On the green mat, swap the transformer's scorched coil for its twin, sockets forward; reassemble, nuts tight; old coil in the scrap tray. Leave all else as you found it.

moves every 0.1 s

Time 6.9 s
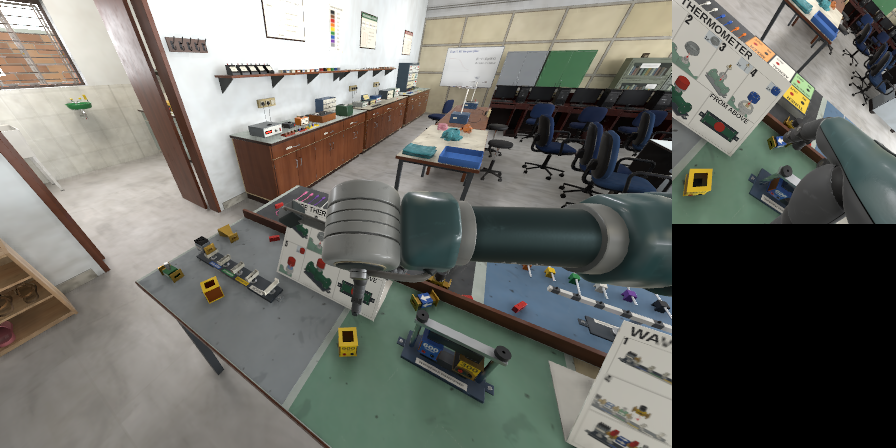C536 R514582316500600499547501588096t515488623i523606624m506606625r490540566l479539560e583529273 E529536

hold
hold
hold
E498501
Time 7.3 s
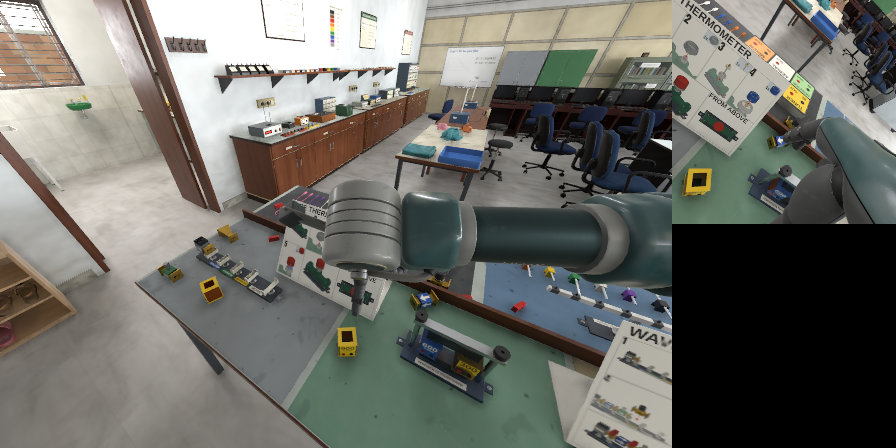C536 R514582316500600499547501588096t515488623i523606624m506606625r490540566l479539560e583529273 E529536

E482507
E454519
E418533
E386547
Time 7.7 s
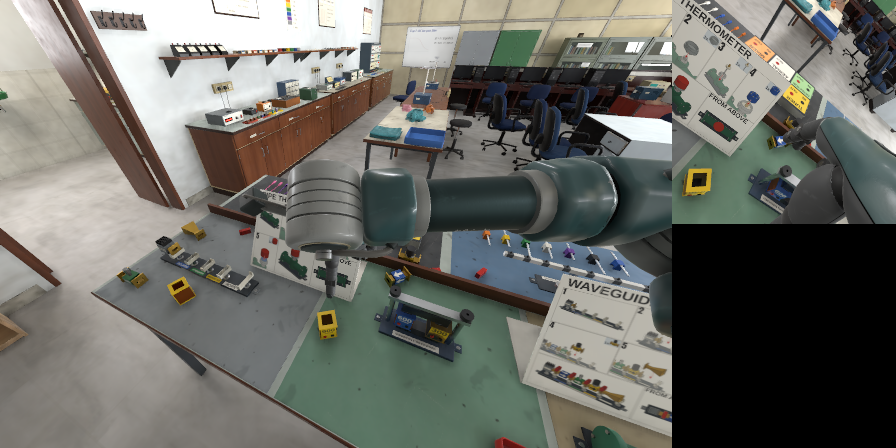C541 R497580317500600499529501596096t515488623i523606624m506606625r490540566l479539560e573527289 E518540

E365556
R499500499 E359558
E370554
E396543
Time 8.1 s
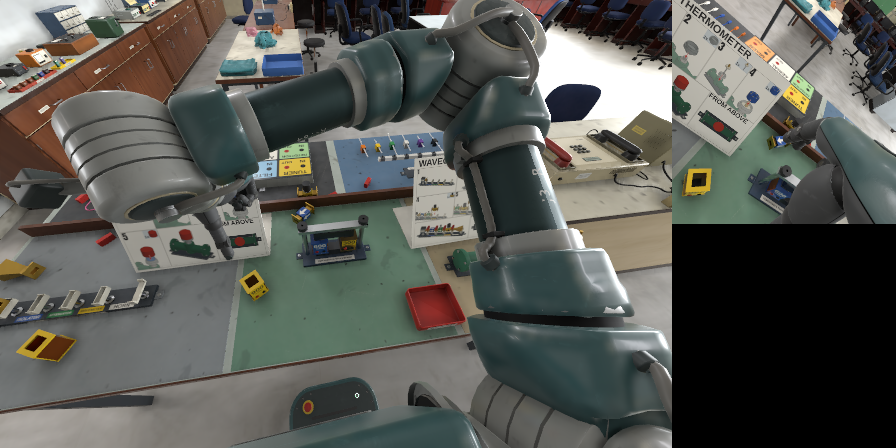C554 R451575305500600499475501597096t515488623i523606624m506606625r490540566l479539560e530523321 E486553

E433528
hold
hold
hold
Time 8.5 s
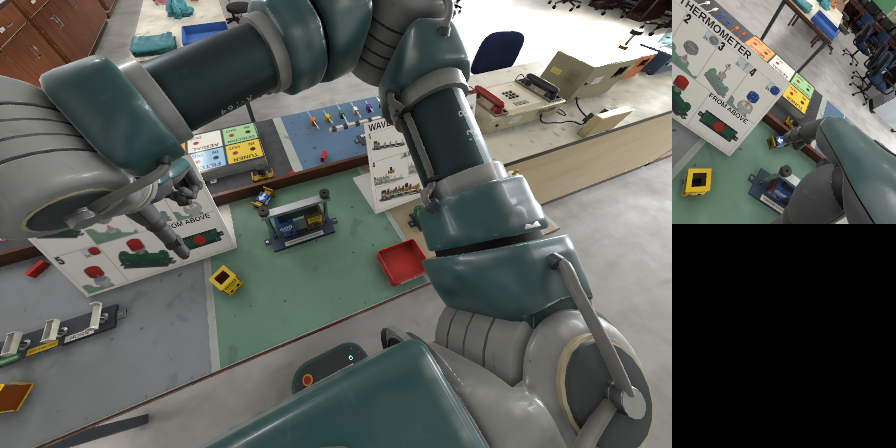C558 R439574297500600499458501591096t515488623i523606624m506606625r490540566l479539560e514521326 E476557

hold
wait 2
R501504504500509500500t500502501i500495501m500498500e499489495
R503508511501520500500t500507501i500489501m500492500e495485492
R505514519501533500500t500511501i501486501m500488500e490481488
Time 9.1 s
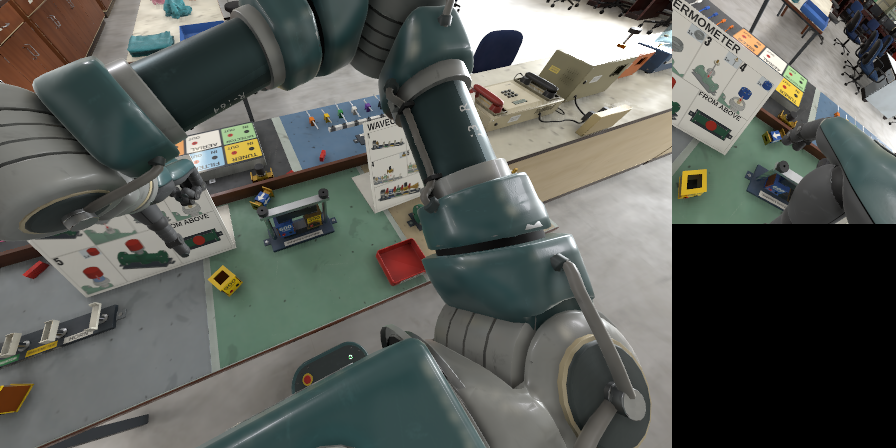C558 R439576299500600500470500595096t515491624i523600625m506603625r490540566l479539560e513518324 E476557

R506518524500541500500t500513501i501488500m500488500e485485487
R507520528500547500500t500512500i500489500m500488500e483485486
R508521530500549500500t500512500i500489500m500488500e481497491
R509522530501550500500t500512500i500488500m500488500e481500492
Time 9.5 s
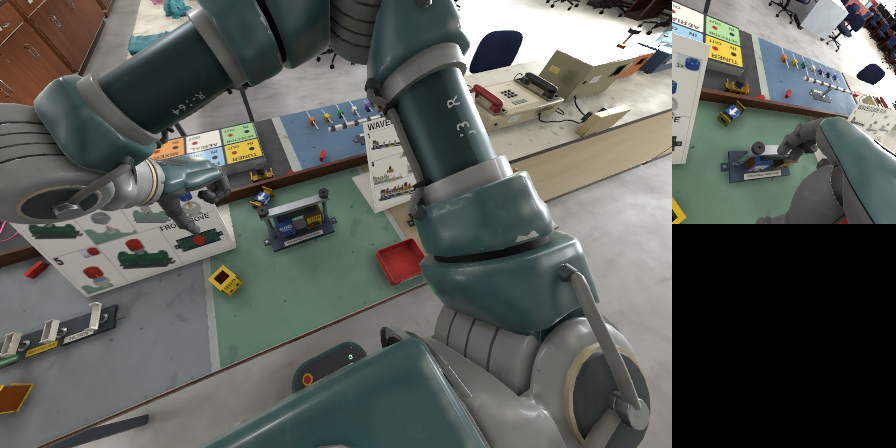C558 R442584310500600499531501595065t515506624i524584626m506587625r490540566l479539560e507513319 E476557

R509523530500550500500t500512500i500496500m501488500e482507495
R509523530500550500500t500504500i500496500m501495500e485514500
R509524530500550500500t500503500m500496500
R510525531500550500500t500499500i500499500m500499500
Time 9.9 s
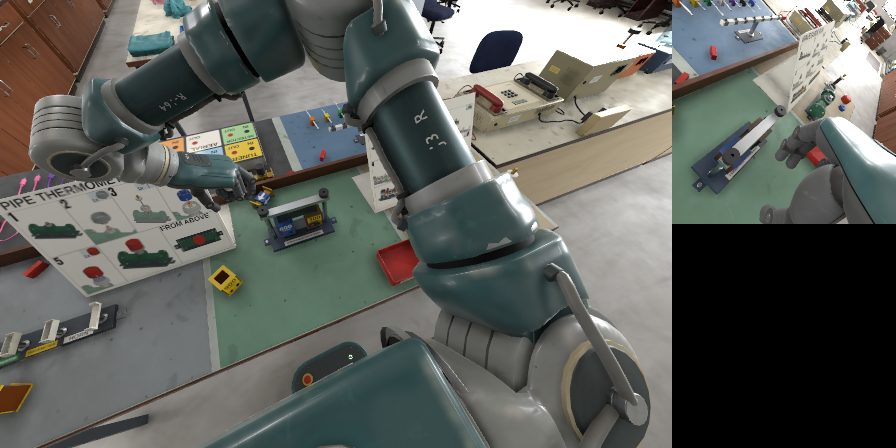C558 R446593323500600499585501553047t515515625i524577626m507577625r490540566l479539560e501518319 E476557

R509525530500549500500t500509499i499495499m500494499r500500499l500501498
R509525527500544499500t500501500i500499500m500499500r500501500l500500499
R507523523500538499500t500506499i500496499m500497499r500500499
R506521517501529500500t500498500i500502500m500502500r500500501l500500501
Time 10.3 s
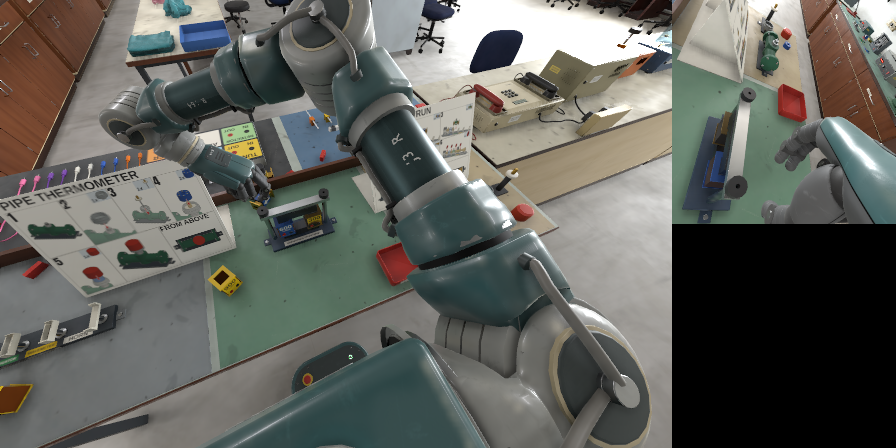C558 R449603334501600499600499493040t515519624i524574625m506574625r490540566l479539559e499530323 E476557

R504517511501521500500
R502510504501511500500
R500504500
hold
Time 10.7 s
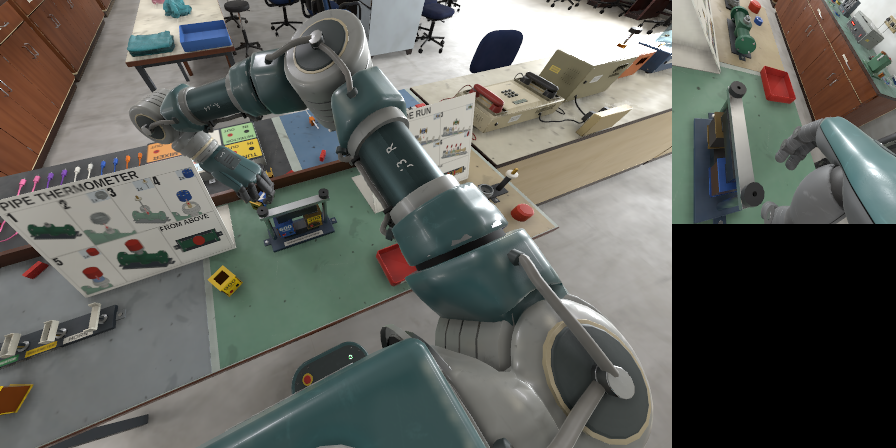C558 R450608337500600500596500473042t515518624i523576625m507575625r490540566l479539560e499535324 E476557

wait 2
R500499499
hold
R500498498
R499499497
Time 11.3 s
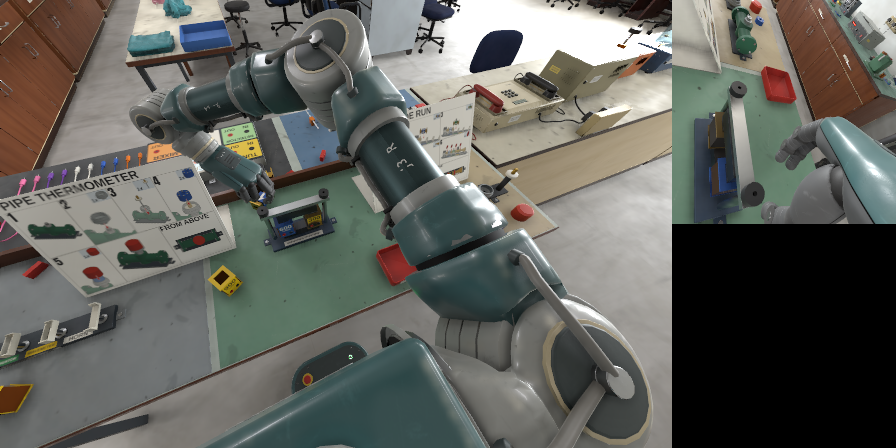C558 R450608337500600500597500474043t515518624i523576625m507575625r490540566l479539560e499535324 E476557

hold
hold
hold
R500500499500509500500
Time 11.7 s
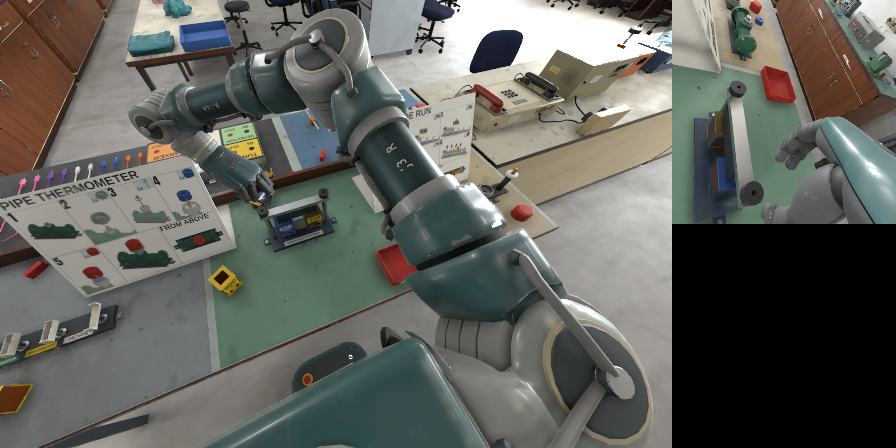C558 R450608337500600500597500474043t515518624i523576625m507575625r490540566l479539560e499535324 E476557

R500501499500520500500
R500502499500533501500
R500503499500541501500
R501503499500547500500e514509508
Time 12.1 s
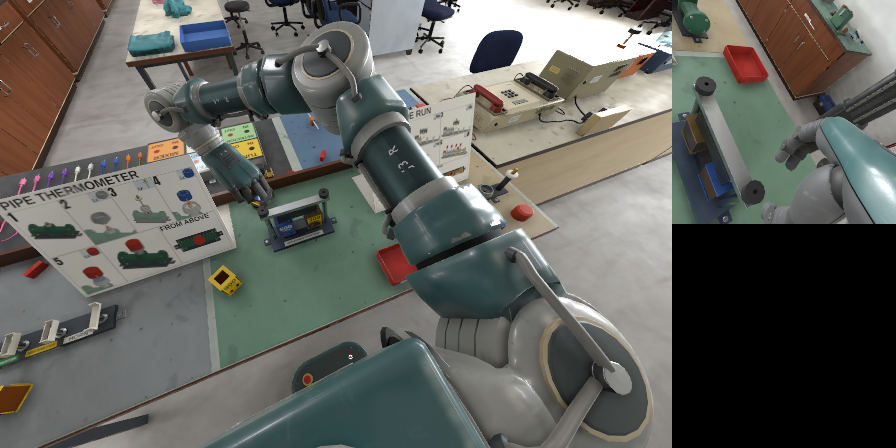C558 R450608337500600500579501438043t515518624i523576625m507575625r490540566l479539560e502539326 E476557

R500503499499549500500
R500504499500550500500
R500504499500550500500
R500504498500550500500
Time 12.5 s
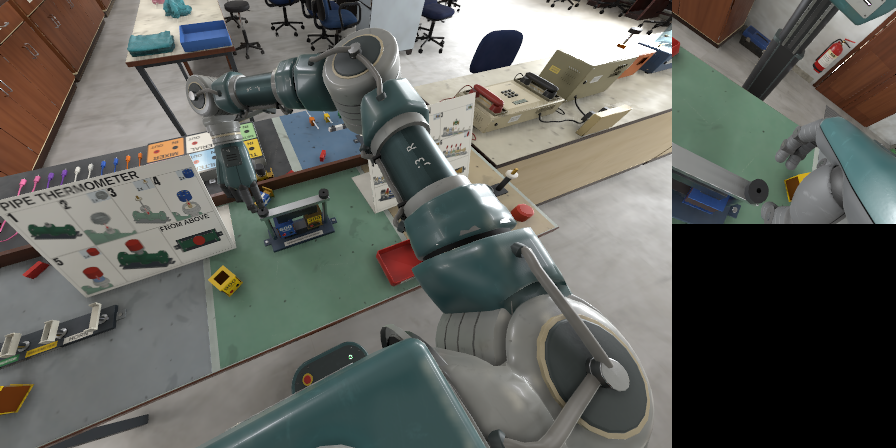C558 R450610337500600500522500402043t515518624i523576625m507575625r490540566l479539560e512541330 E476557

R499504498500550501500e541495509
R499505498500550501500e544491506
R499506499500549501500
R499507498500549501500
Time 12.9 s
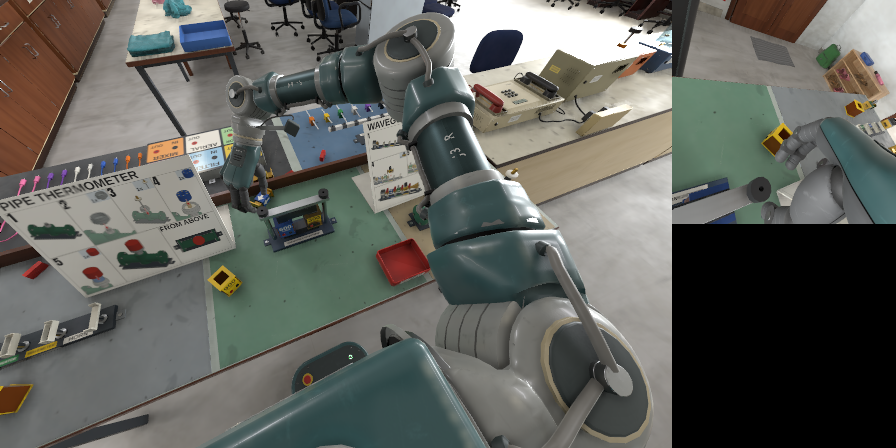C558 R449612337500600500454500411043t515518624i523576625m507576625r490540566l479539560e528537333 E476557

R499508498500547500500
R499508498501542500500
R499510498501535500500
R499513498501524501500
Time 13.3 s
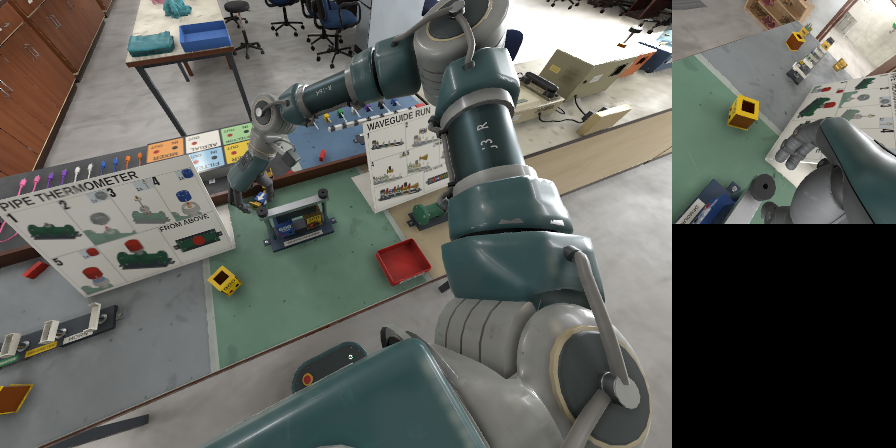C558 R449616337500600500412500452043t515518624i523576625m507576625r490540566l479539560e538531332 E476557

R500517498500514501500
R500517499500506500500
R500514499
R499507499
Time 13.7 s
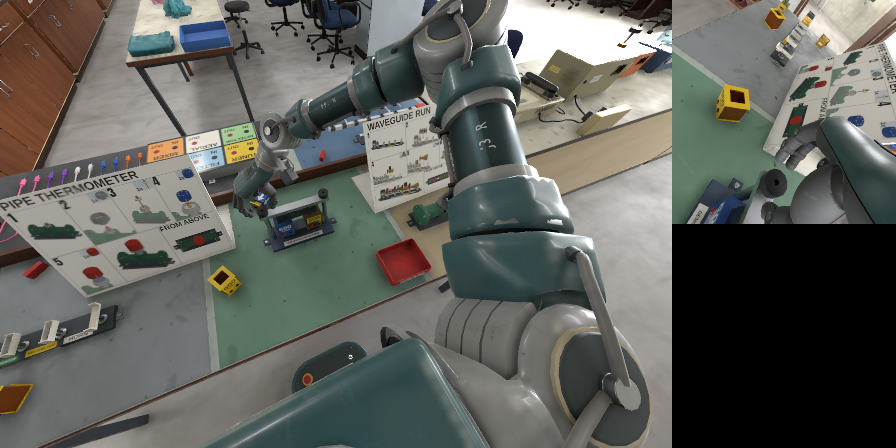C558 R449622337500600499407500464043t515518624i523576625m507576625r490540566l479539560e538532332 E476557

R499503498
hold
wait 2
Rt500505500i500496500m500496500
hold
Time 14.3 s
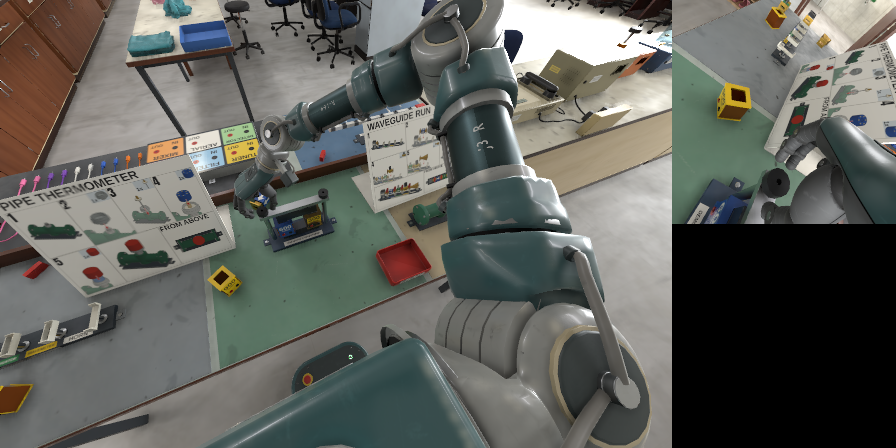C558 R449623337500600500407500464041t515519624i523575625m506575625r490540566l479539560e538532332 E476557

Ri500496500m500496500
Rt500504500i500496500m500496500
Ri500496500m500496500
Rt500503500i500496500m500496500
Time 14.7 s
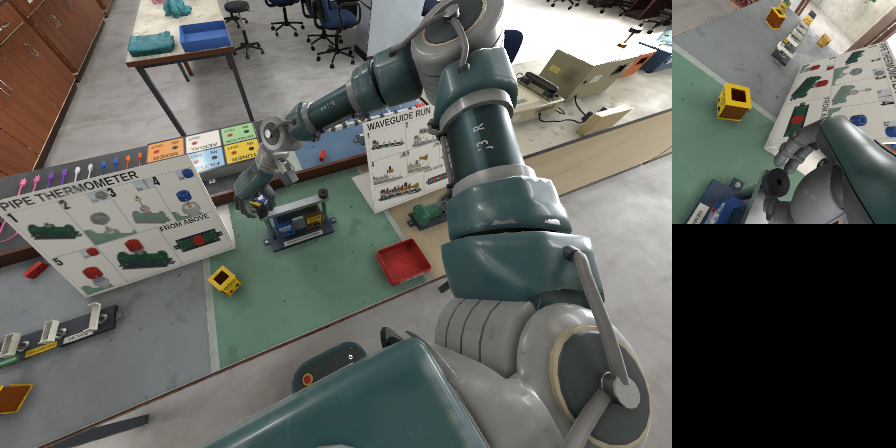C558 R449623337500600500407500464030t515524624i523569625m506569625r490540566l479539560e538532332 E476557

Rt500503500i500496500m500496500
Rt500504500i500496500m500496500
Rt500499500i500496500m500496500
Ri500501500m500496500
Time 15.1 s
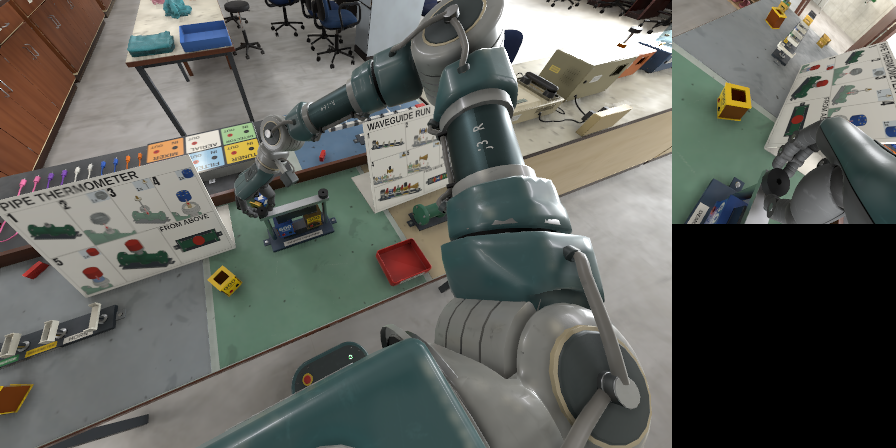C558 R449623337500600500407500464025t515525625i523566625m506565625r490540566l479539560e538532332 E476557

Rt500508498i500498499m500498499r500500499l500500499
Rt502523494i499492498m499493497r500500497l500500498
Rt502527492i499488497m499490495l501500497
Rt502524492m499489495r500500497
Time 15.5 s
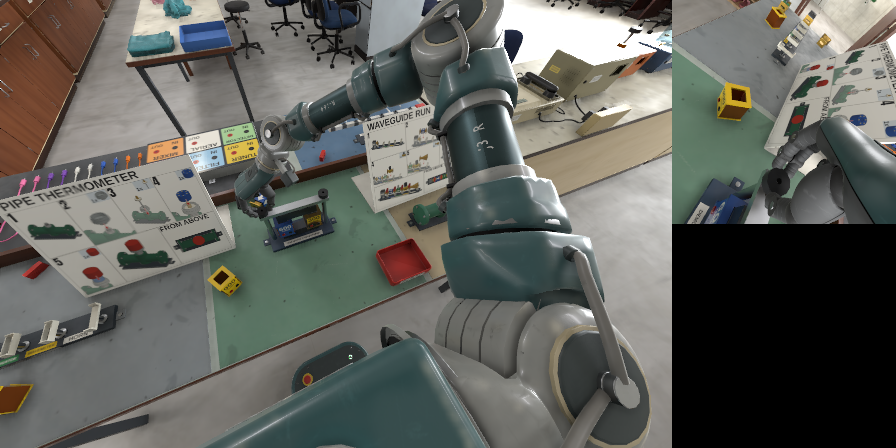C558 R449623337500600500407500463022t515528624i524565625m506564625r490540564l479539558e538532332 E476557

R499499498500488500500i498487496m500488495r500500497l501501497
R499499498500467500500t503524492i498488496r500500497
R500499499500450500500r500500497l500500498
R500499498500444500500r500500497l500500498
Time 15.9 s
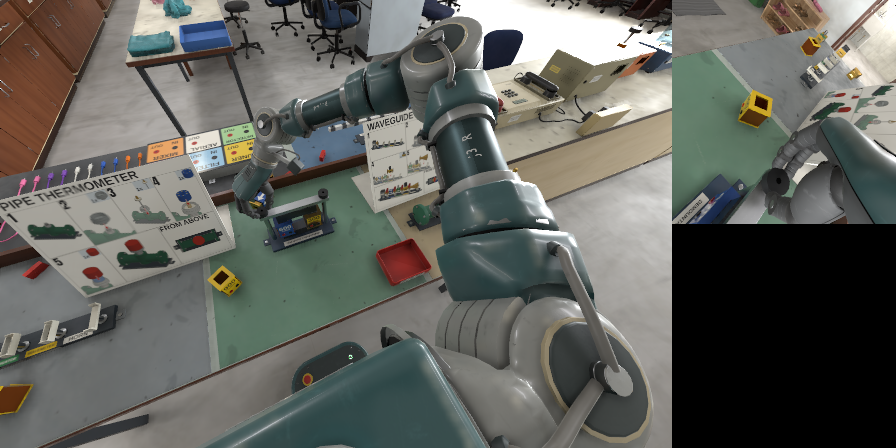C558 R449623337500600500427500431021t516528624i524565625m506563625r490540561l479540555e534541334 E476557

R500499498500443500500i498487496l500500498e452520498
R501499498500442500500t501523492r500501497l500501498
R501499498501442500500l500501498
R501499498501442499500
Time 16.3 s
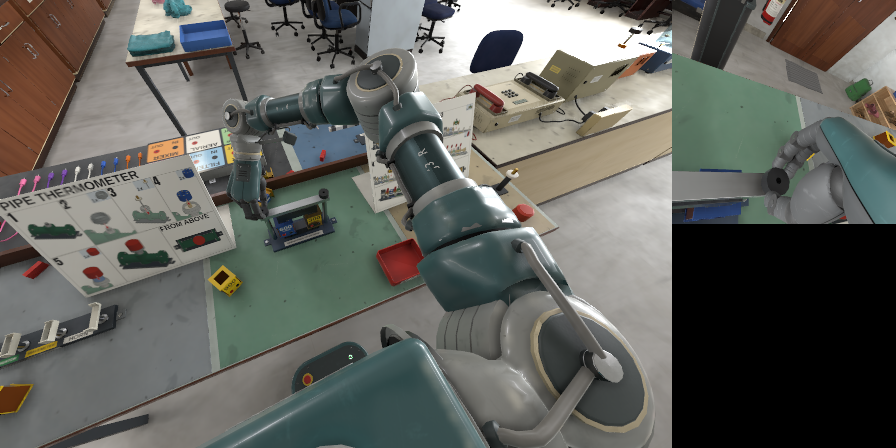C558 R449623337499600500498500400021t516528624i523565625m506563625r490541557l479541552e516547332 E476557

R501499498501442499500r499501499l500501499
R501499499500443499500
R501499499500443499500
R501499499501443499500t500523492r500502499e475490487
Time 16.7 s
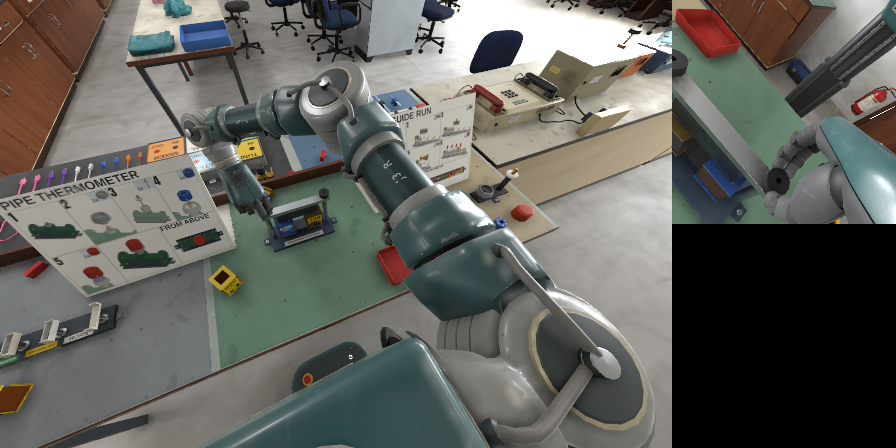C558 R449623337500600499570500429021t516528624i523565625m506563625r490542557l478542551e501548327 E476557

R501499500501442500500
R501499500500442500500t501526490i498485495m499488495e495489496
R500499500500443500500t503530488i498484494m499486494
R500499500501443500500t503533486i498482493m499484493
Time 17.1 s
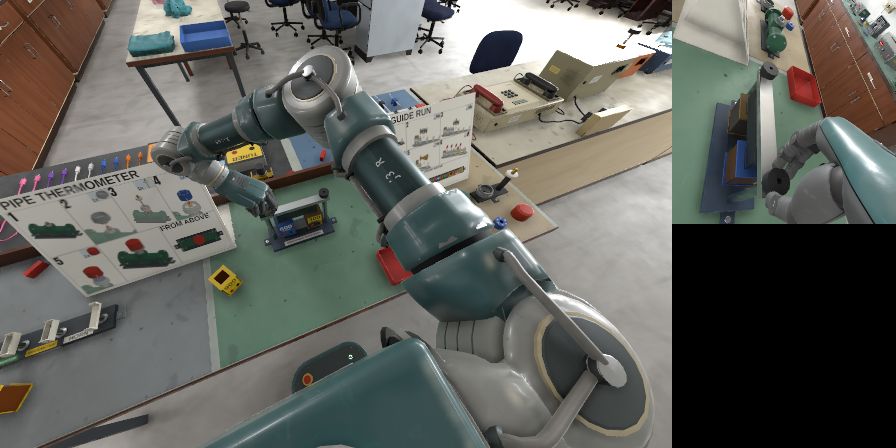C558 R450623337500600499600500501020t515529624i523565625m505563625r490543556l478542551e498543325 E476557

R500499500501443500500t503532487
R500499500500443500500m500485493
R500499500500443500500e527490510
R499499500500443500500e539502516
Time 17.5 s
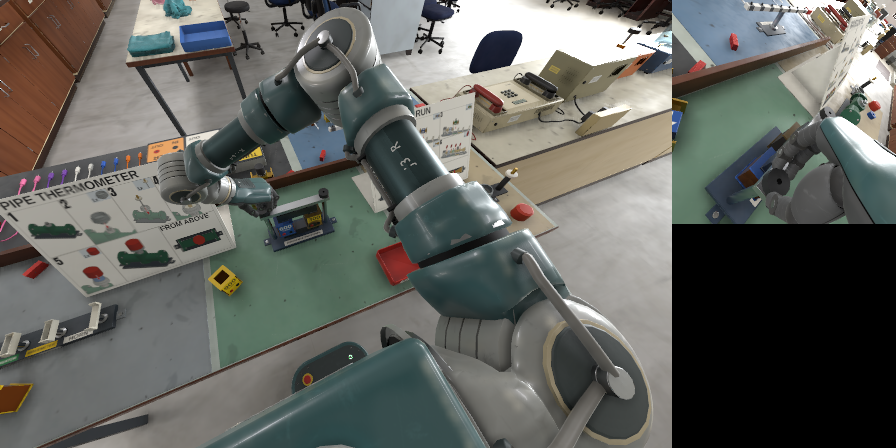C558 R450623338501600499569500572020t515528624i523564625m505563625r490543556l478542551e504535327 E476557

R499499501500443501500e547510518
R499499501501443501500e547505514
R499499501501442501500
R498499500501442500500t504534486m500486494
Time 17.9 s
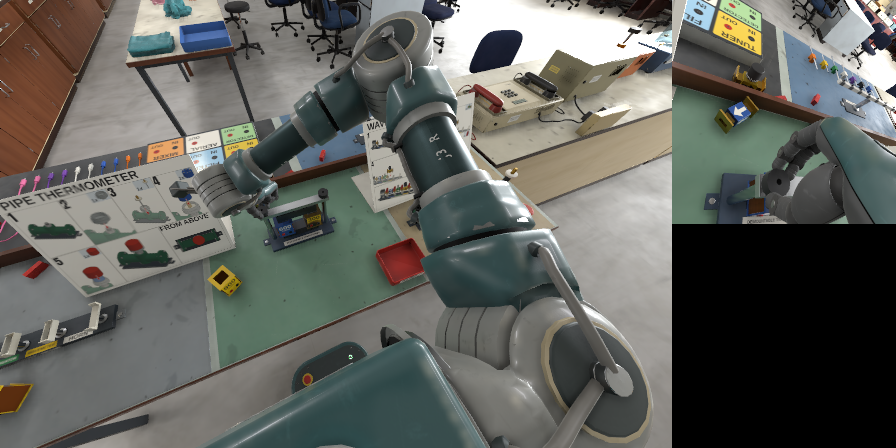C558 R449623337500600499497501600020t514528624i523564625m505562624r490543556l478542551e521537332 E476557

R498499500501443500500
R498499500500443501500
R499499500500445501500
R499500499500448500500e522483495
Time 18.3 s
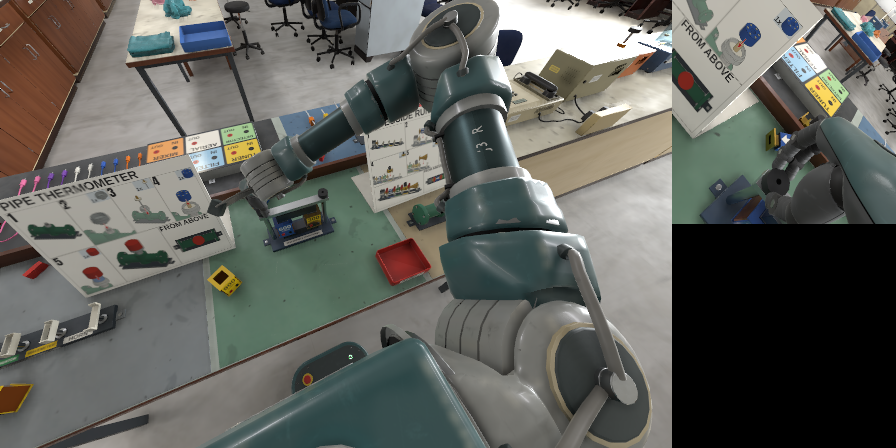C558 R449623337501600500427501568020t515528624i523564625m505562625r490543556l478542551e539534333 E476557

R498500499500455500500
R498499499500472501500
hold
R499499499499498501500
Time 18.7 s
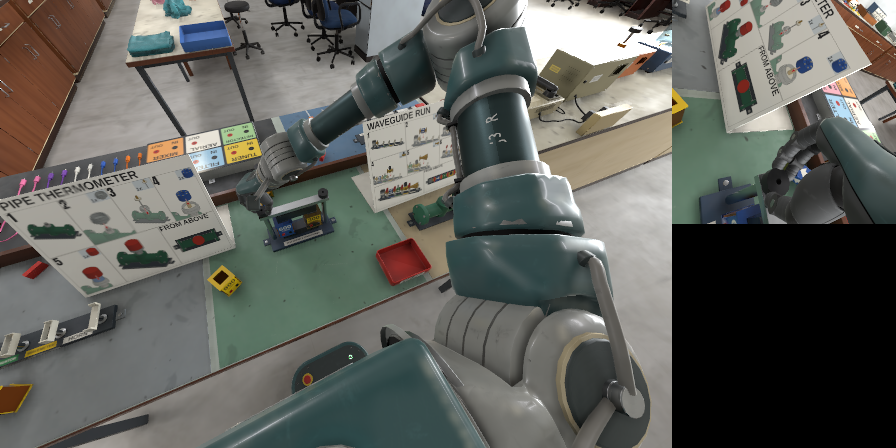C558 R449623337500600500405500532020t515528624i523564625m505562625r490543556l478542551e540526331 E476557

hold
Rt502530488i498484495m500488495
Rt501526491i498487496m501491496l500500499
R498500499500502500500t500513496i499493498m500495498
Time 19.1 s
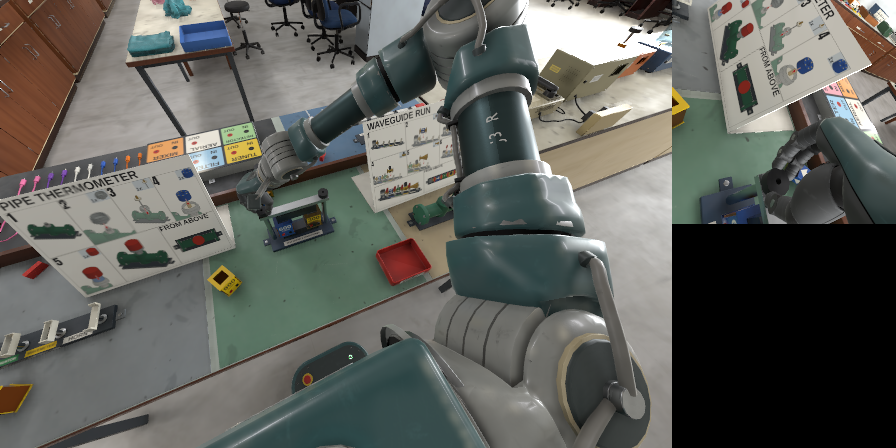C558 R449623337500600500405500531020t515528624i523564625m506562625r490543556l478542551e539526330 E476557

R499501498500504500500t500501500i500500499m500499500l500500501
R499501498500508500500t500499500i500501500m499500500l500500501e509517505
R500501498500514500500i500502500m500501500
R500501498500526500500t501500499i500502500m500502499
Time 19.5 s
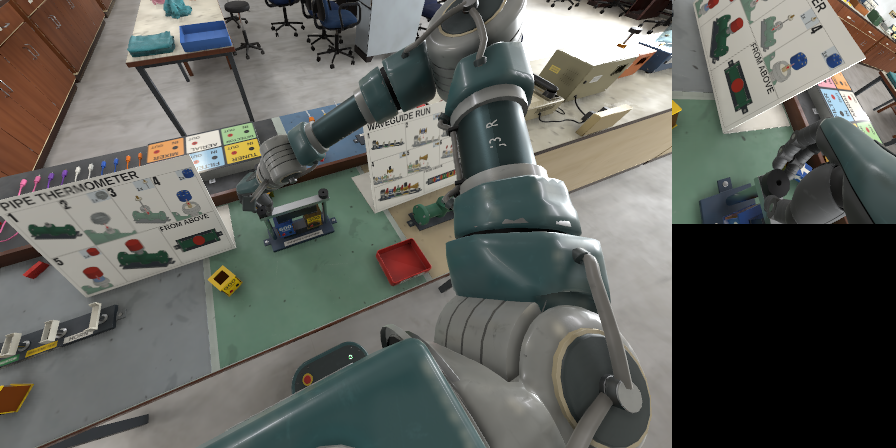C558 R449623337500600500409500541025t515525625i523566625m505564625r490543556l478542551e542531332 E476557

R500501498500542500500t501499500i500503500m500503500
R499500498500553500500t501495500i500507500m500507500r500498503l501498502
R499499499500558501500t500496500i500507500m500508500r500499503l500499503
R498499499501560500500i500504500m501505500r500498506l501498505e452510500
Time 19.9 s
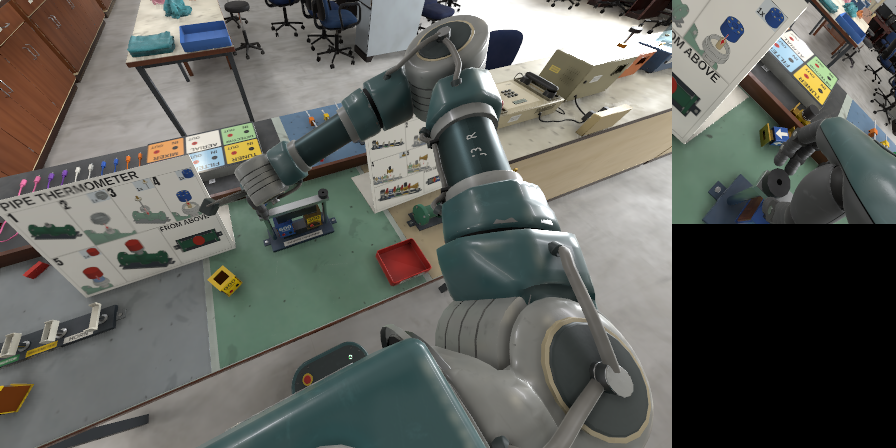C558 R449623337500600499453501588035t515522624i523572625m505571625r490542558l478540553e535539334 E476557

R499500499500561500500i500499500m501501500l501500504
R499500498500561499500t500501500l501500502
R501501498500560499500r500500502l500500502e454512492
R501500497500560499500r500500502
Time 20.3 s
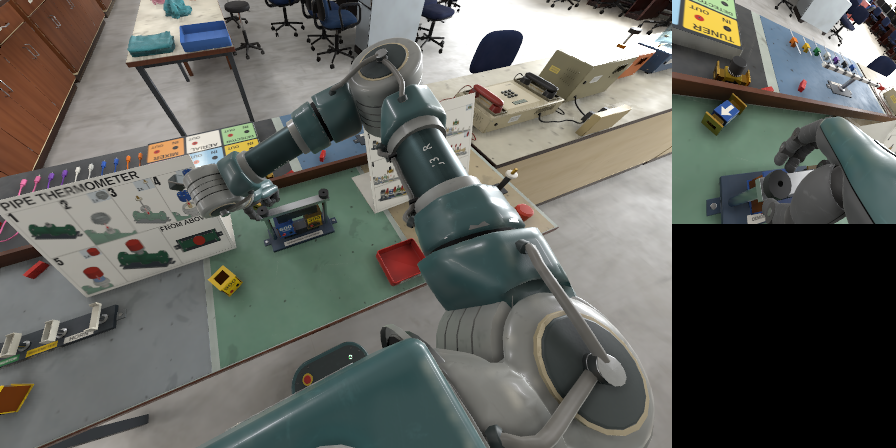C558 R449624338499600500534500594035t515522624i523571625m506572625r490541563l478540557e516544332 E476557

R500500498499560499500r500500502l500500502e463516490
R500500498499561499500r500500502e466514489
R500500498499560499500l501500501e471506489
R499499498500560500500e477504490
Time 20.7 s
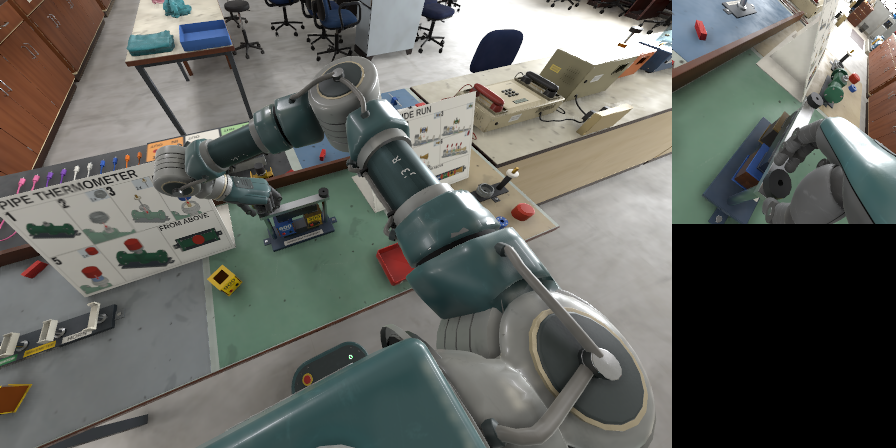C558 R450623337500600500593500538035t515522624i523571625m506572625r490541565l478540559e503548328 E476557

R499499498500560500500r500499501e483503492
R500501498500560500500l500499501
R500498499500559500500
R501501499500559500500
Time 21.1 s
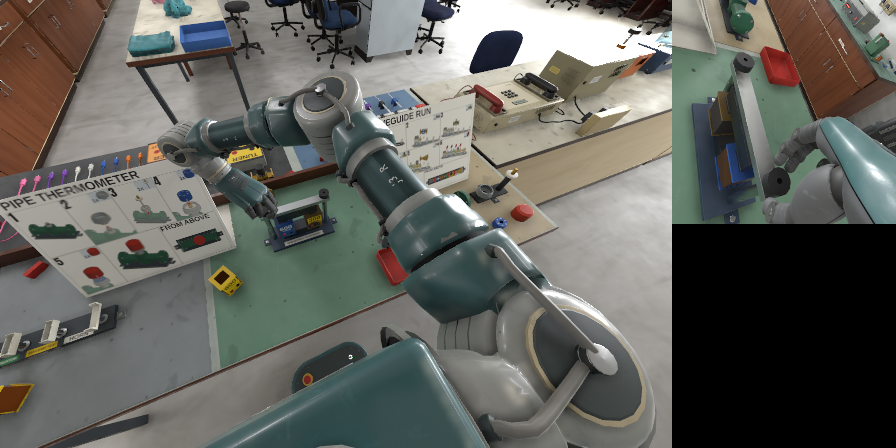C558 R450624337500600500590500457035t515522624i523571625m506572625r490540566l479539560e500552326 E476557

R501500499500559500500
R501500499500560500500e530507511
R501500499500560500500
R501499499500560501500
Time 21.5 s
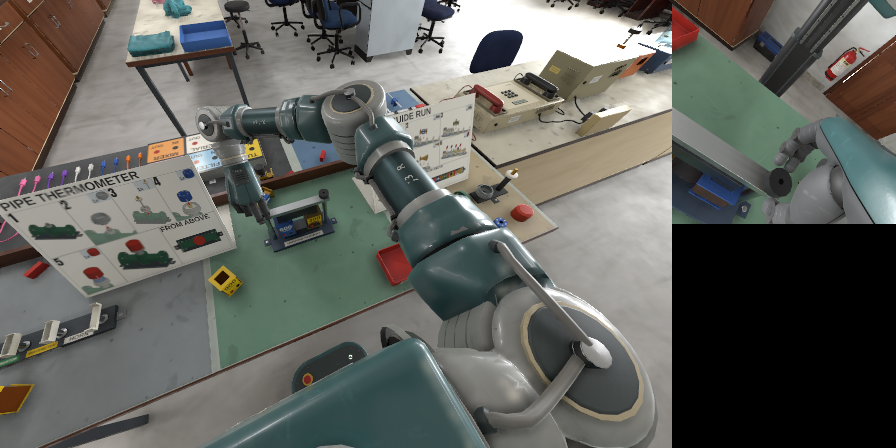C558 R449624337500600500529500404035t515522624i523571625m506572625r490540566l478539560e511555330 E476557

R501500498500560501500
R500499498501560501500
R499499498501560500500
R499499498501559500500
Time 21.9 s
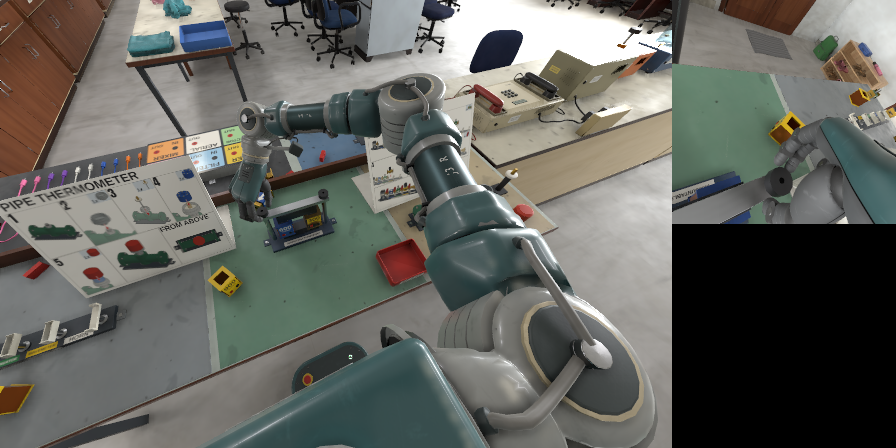C558 R449624337501600500448500414035t515522624i523571625m506572625r490540566l478539560e532554334 E476557

R499499498501558501500
R499499498500549502500
R499499497500528502500
R499499497
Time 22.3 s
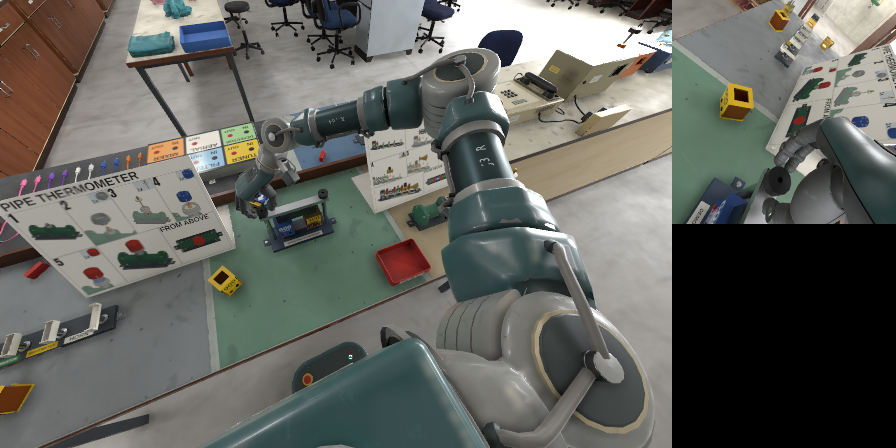C558 R449624337500600499407500463035t515522624i523571625m506572625r490540566l478539560e545546334 E476557

hold
hold
hold
hold
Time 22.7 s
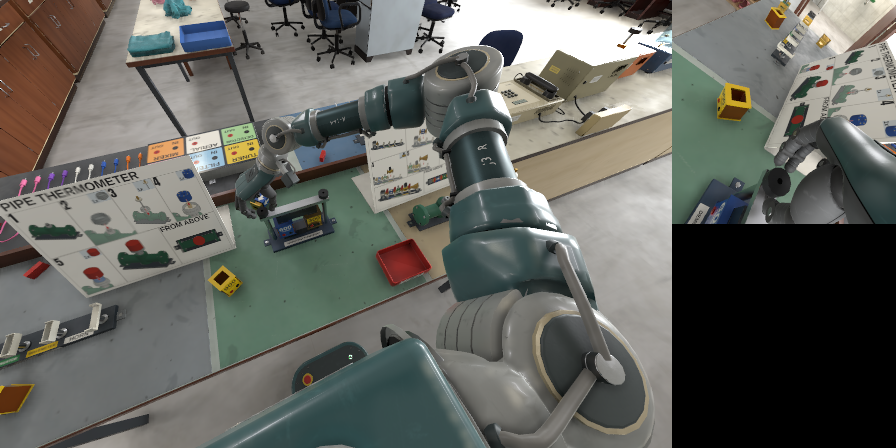C558 R449624337500600499407499463035t515522624i523571625m506572625r490540566l478539560e546546334 E476557

R500500498
hold
R500501498
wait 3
Rt500504500i500497500m500496500
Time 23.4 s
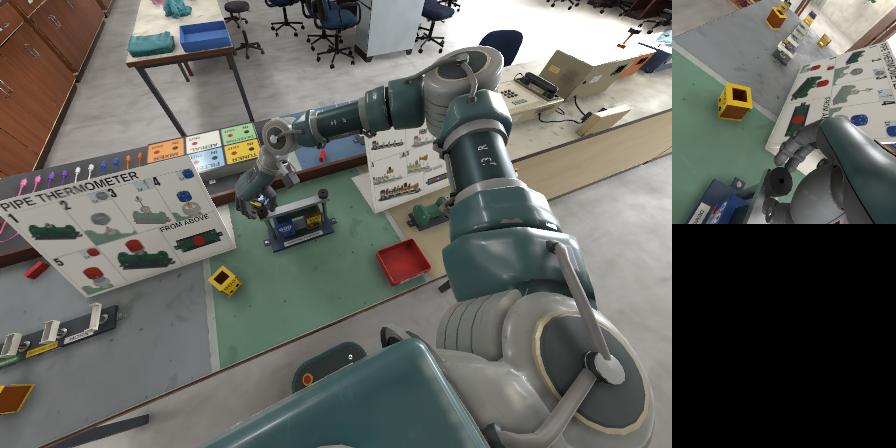C558 R449624337500600499407499463035t515522624i523571625m506572625r490540566l478539560e546546334 E476557

Rm500495500
Rt499504500i500497500m500495500
Rt499504500i500497500m500495500
Ri500497500m500495500
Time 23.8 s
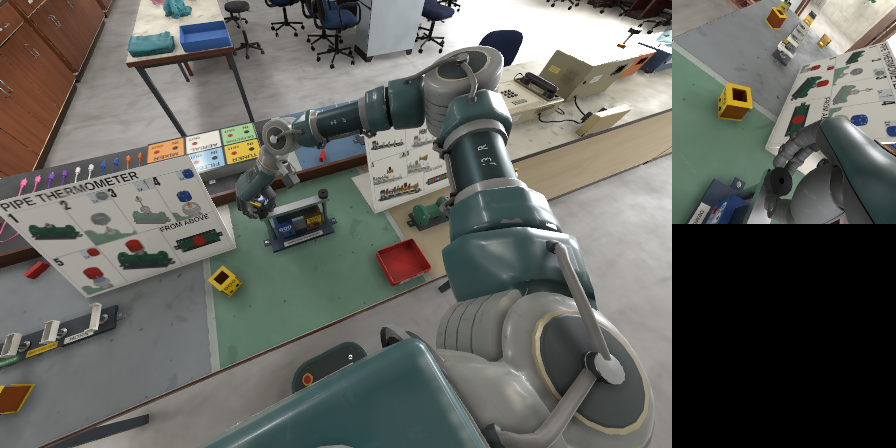C558 R449624337500600499407499463025t515526624i523567625m506566626r490540566l478539560e546546334 E476557

Rt500499500i500497501m500501500
Ri500497501m500501500
Rt500501500i500501500m500498499
Rt501507499i500498499m500495499r500500499l500500499
Rt501511498i500496498m500493498r500500497l501500497
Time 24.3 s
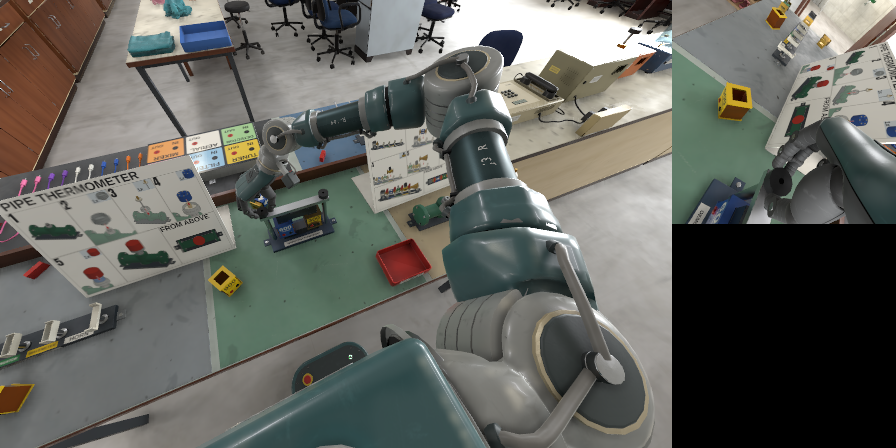C558 R449624337500600499407499463024t515527624i524566625m507566625r490540566l478539559e546546334 E476557

R500499499500493500500t501509498m500495498
R500499499501473499500t500510498m499494498r500500497l501501497
R500499498501455499500t500511497i499495499m499493498r500500497l501501497
R499499498500445500500t500511497m500492497r500500497
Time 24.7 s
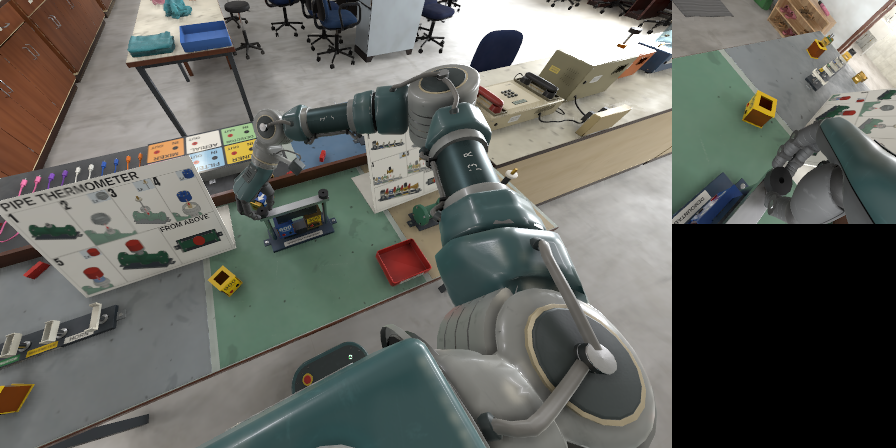C558 R449624337500600500430500429022t516528624i524566625m506565626r490540562l479540555e541551335 E476557

R499499498499443500500i499494499r500500497l500500498
R500499498500442500500t500512496r500500497l500500498
R500499497500442500500t500514496i499493498m499492497l500500498
R501499497500442499500t500515496m499491497r500501498l500501498
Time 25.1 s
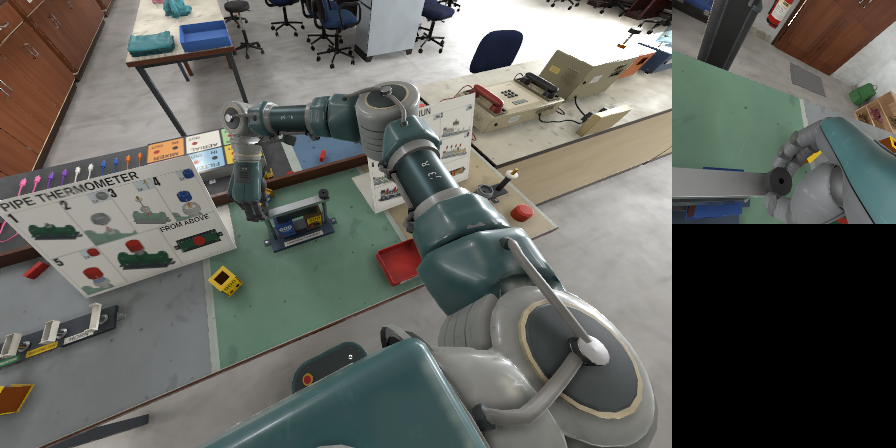C558 R449624337499600499502499400022t516528624i524565625m506565625r490540558l479540553e521557333 E476557

R501499497501442499500t500516496i499493498
R500499498501442499500t500517495r500501499l500501499
R500499498501442499500m500493497r499501499l500501499
R501499498501442499500
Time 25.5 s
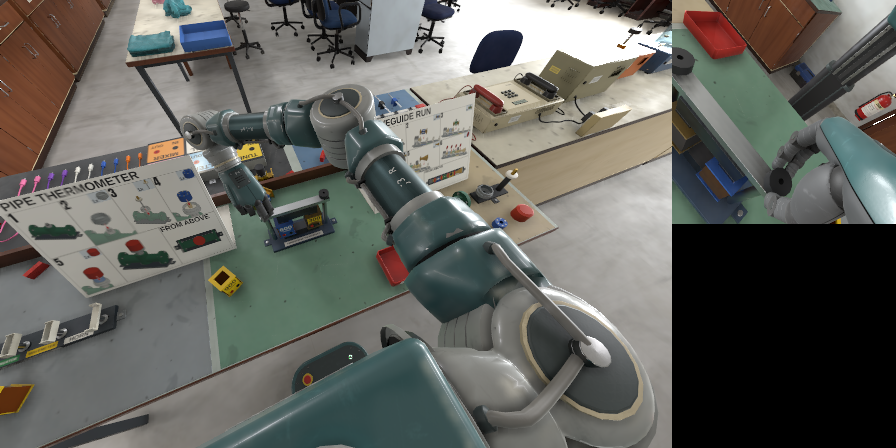C558 R450624337499600499573500431022t516527624i523565625m506564625r490541557l478541552e504556328 E476557

R501499498501442500500
R501499498501442500500t499517495r500502499
R501499498501442499500
R500499498501442499500e501478499
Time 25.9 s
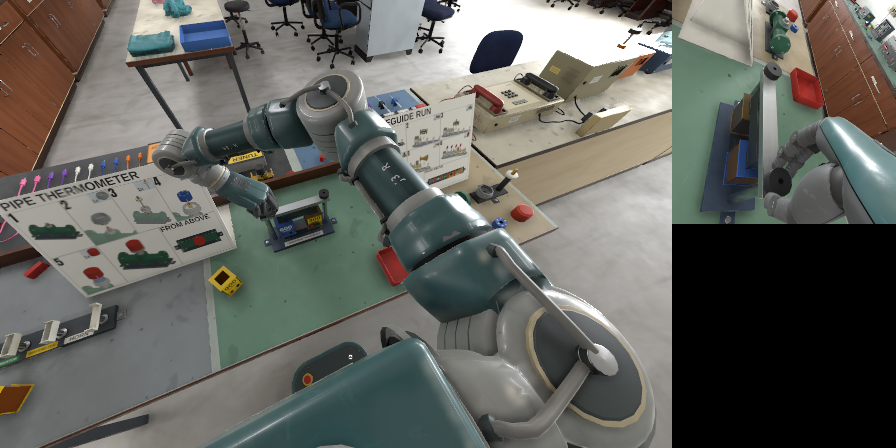C558 R450624337500600499600500504022t516527624i523565625m506564625r490543556l478542551e500550326 E476557

R500499498501442500500
R501499499501442500500
R500499499501442500500
R500499499501442500500
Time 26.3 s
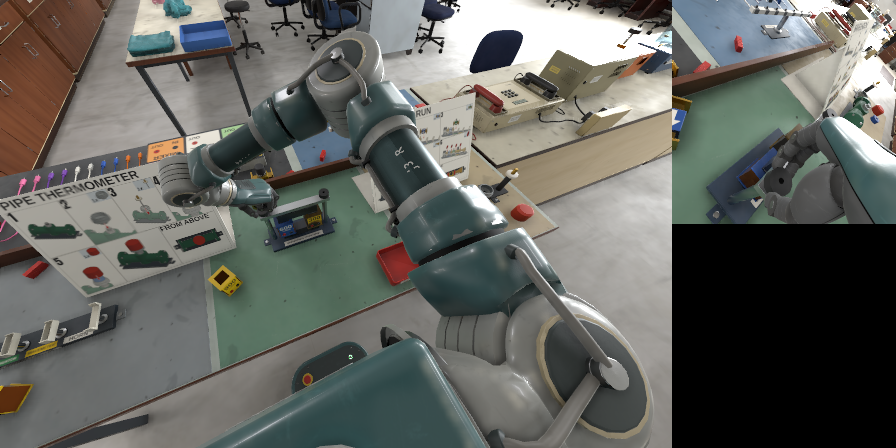C558 R450624337500600500567500574022t515528624i524565625m506565625r490543556l478541551e505541328 E476557

R501499499500442501500e538489511
R501499499500442500500
R500499500500442500500
R500498499501442500500
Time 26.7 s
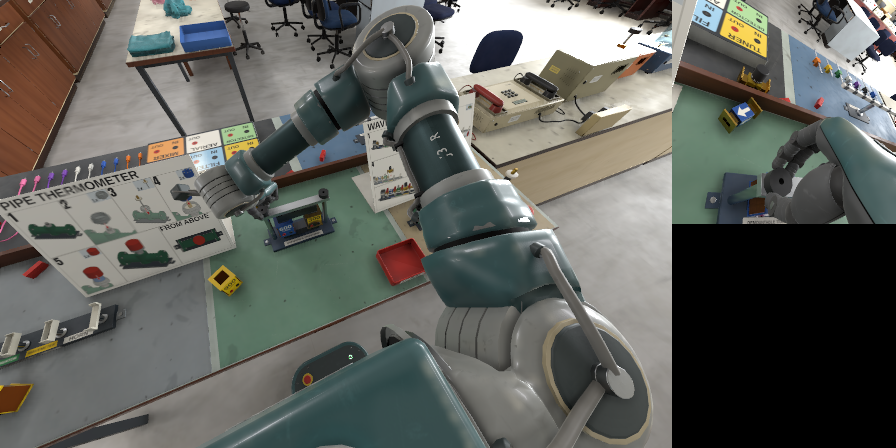C558 R449624337501600500493500600022t515528624i523565625m506564625r490543556l478541551e519536332 E476557

R500498499500442501500
R500499500500442501500
R500499500500443500500
R500499499500446500500
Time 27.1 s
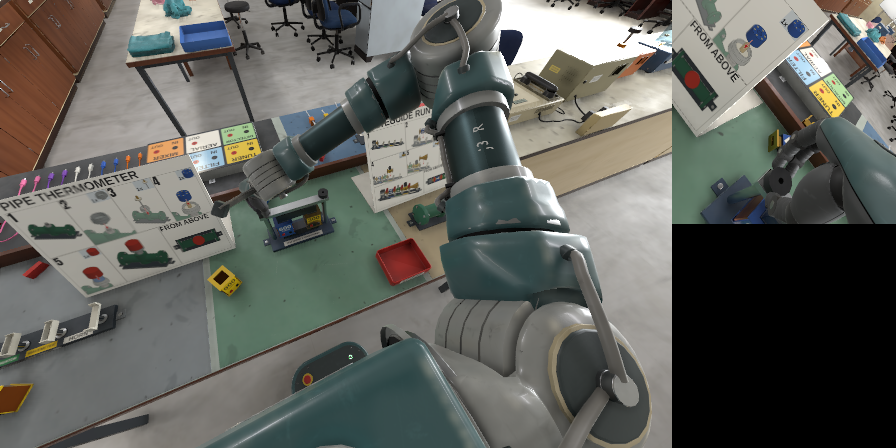C558 R449624337501600500424501565022t515528624i524565625m506564625r490543556l478541551e537533333 E476557

R499500498500450500500e506473492
R499499499500467501500
R499499499500486501500t498516495
R499499499
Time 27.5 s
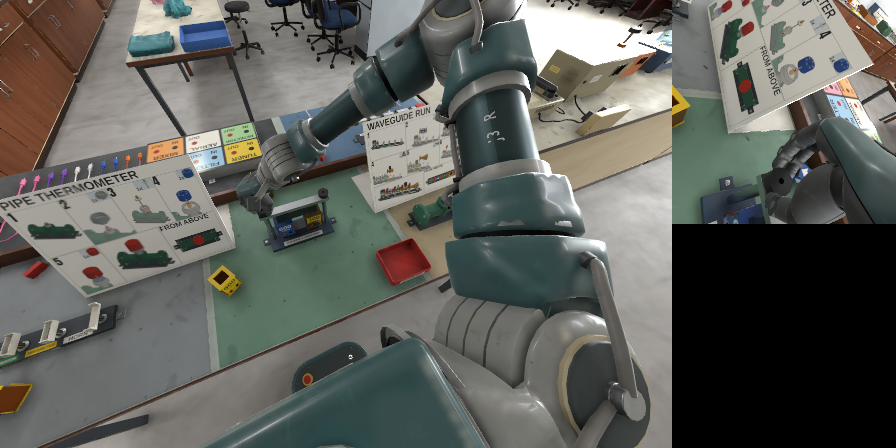C558 R449623337500600500405500532022t515528624i524565625m506564625r490543556l478541551e538525330 E476557

hold
hold
R499499499500502500500t499509498i499496499m500496499
R499500499500505500500t500501500i500499500m500499500e508512504
R499500499500511500500t500499500i500501500m500501500e512521506
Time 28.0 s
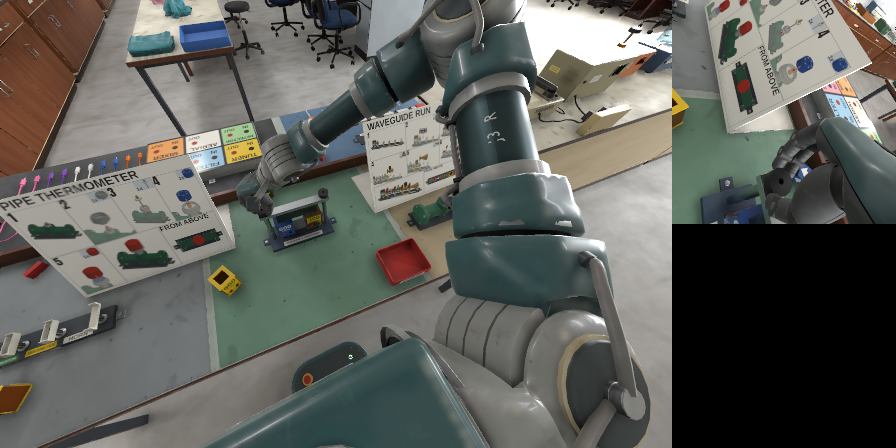C558 R449623337500600500406500534023t514526624i523565625m506565625r490543556l478541551e539527331 E476557

R500500499499519500500t500499500i500502500m500502500
R500500499500535500500t500499500i500503500m500502500
R499500499500550500500t500498500i500503500m500503500
R499500498500559501500t500497500i500505500m500505500r500498502l500499502
